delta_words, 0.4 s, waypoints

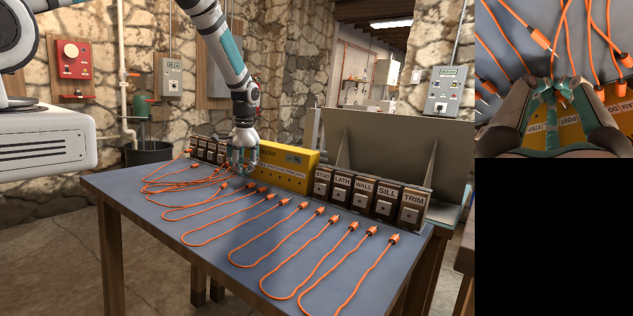R 33 268 894, 3 100 4, 49 -5 87, 17, tips 0 -15 146, 12 -3 145, 13 13 147, -13 10 147, -8 -3 143. Base. Camera 1074, 1 24 97, 100 -6 0

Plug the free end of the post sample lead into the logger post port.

R right 9 up 4 away 10 tipaway 3 tipright 2 close 14t500504498i496501498m492493495r509496496l500501500 B500500500
